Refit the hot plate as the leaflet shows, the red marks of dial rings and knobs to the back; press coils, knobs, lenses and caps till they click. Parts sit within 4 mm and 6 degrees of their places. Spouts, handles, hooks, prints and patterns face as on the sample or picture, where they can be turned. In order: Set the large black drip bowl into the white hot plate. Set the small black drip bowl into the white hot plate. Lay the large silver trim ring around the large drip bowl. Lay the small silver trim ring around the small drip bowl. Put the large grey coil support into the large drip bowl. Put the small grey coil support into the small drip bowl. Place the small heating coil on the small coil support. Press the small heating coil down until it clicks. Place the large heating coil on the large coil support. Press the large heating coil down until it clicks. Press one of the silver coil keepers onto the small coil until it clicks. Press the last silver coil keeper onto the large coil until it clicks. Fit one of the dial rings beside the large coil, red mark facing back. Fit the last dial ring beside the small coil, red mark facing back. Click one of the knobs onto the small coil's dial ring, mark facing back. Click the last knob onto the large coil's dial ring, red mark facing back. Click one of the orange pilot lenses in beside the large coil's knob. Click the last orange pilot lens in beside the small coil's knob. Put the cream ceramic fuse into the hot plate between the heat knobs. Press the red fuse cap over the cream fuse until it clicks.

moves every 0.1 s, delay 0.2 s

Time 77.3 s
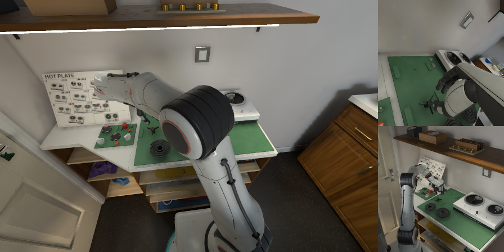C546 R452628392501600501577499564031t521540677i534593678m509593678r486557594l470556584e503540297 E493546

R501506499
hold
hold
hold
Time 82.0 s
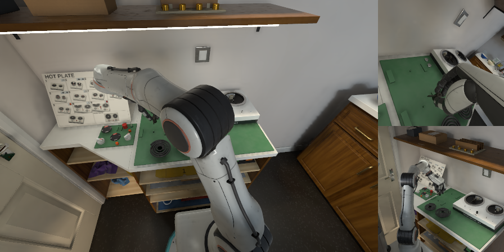C546 R456621393499600500581501559011t522550676i534582678m509582677r486560580l469559572e504539297 E493546

R548493521
R548498522
R548499521501501500500
R549500521
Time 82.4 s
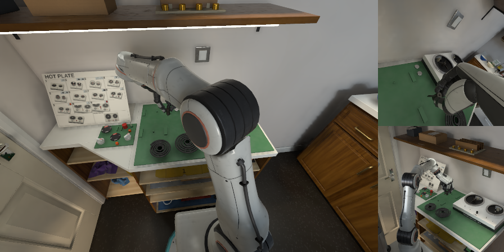C546 R475615402499600499581501559011t522550676i534582678m509582677r486561579l469559572e512536296 E493546

R549499521501501499500
R548500521
R548500521
R549500521
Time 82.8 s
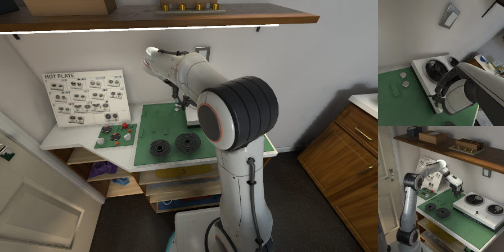C546 R495616411499600499581501558011t522550676i534582678m509582677r486561579l469559572e519535297 E493546

R548499521501501500500
R548500522
R548500522
R548500521
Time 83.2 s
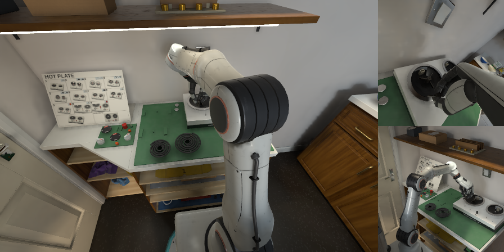C546 R516616421498600499582502558011t522550676i534582678m509582677r486561579l469559572e524535300 E493546

R548499521501501499500
R548500521
R548500522
R548500522
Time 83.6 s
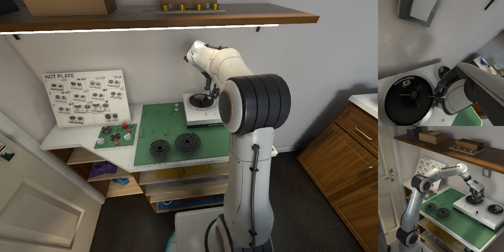C546 R534616429499600499582502557011t522550676i534582678m509582677r486561579l469559572e528537306 E493546

R547500522
R548500522
R546501521501501500500
R538507517
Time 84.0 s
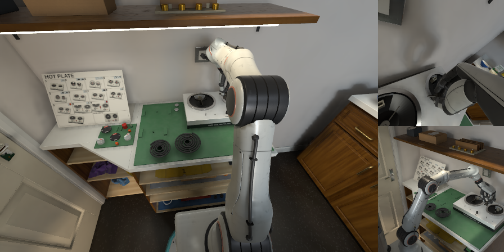C546 R558617440499600499582502557011t522550676i534582678m509582677r486561579l469559572e534541313 E493546

R527514512
R514516506
R504513502
R500507500
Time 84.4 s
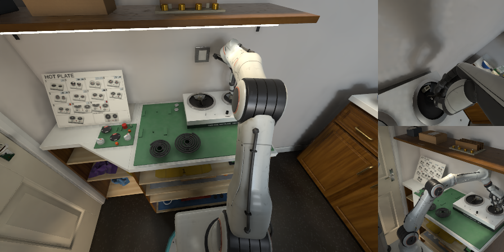C546 R572620446498600498582503557011t522550676i534582678m509582677r486561579l469559572e540547321 E493546

hold
R499500499501500499500t500513496i498493497m500494498
R499499499
hold
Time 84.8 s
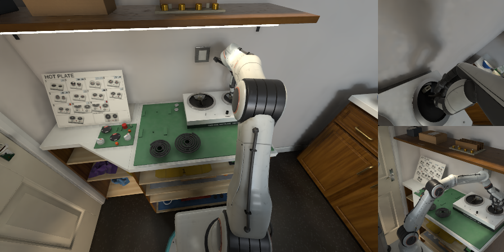C546 R573624447499600499582502557011t522550676i534582678m509582677r486561579l469559572e540548322 E493546

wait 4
R499499499
hold
hold
hold
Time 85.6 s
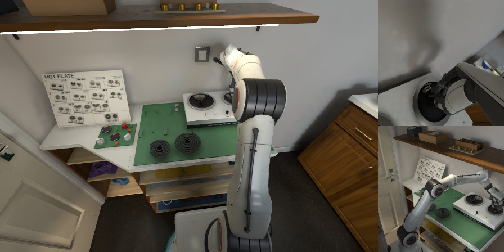C546 R573624447499600500582501557011t521550676i534581677m509583678r486561579l469559572e540547321 E493546

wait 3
R500501499498500501500
R500504499496500501500
R501507500
R500508500
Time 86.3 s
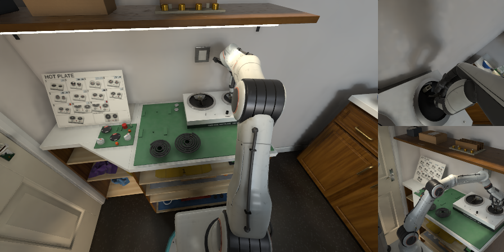C546 R573625447498600498582502557011t521550676i534581677m509583678r486561579l469559572e540548322 E493546

R500506499
R500506499
hold
hold
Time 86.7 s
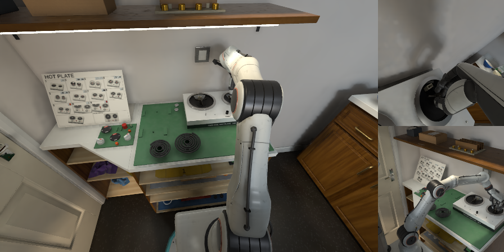C546 R573628447498600496582504556011t521550676i534581677m509583678r486561579l469559572e540549324 E493546

hold
Rt501510498i499495499m500495498
Rt500503499i500498499m500498499
Rt500499500i500501500m500501500
hold
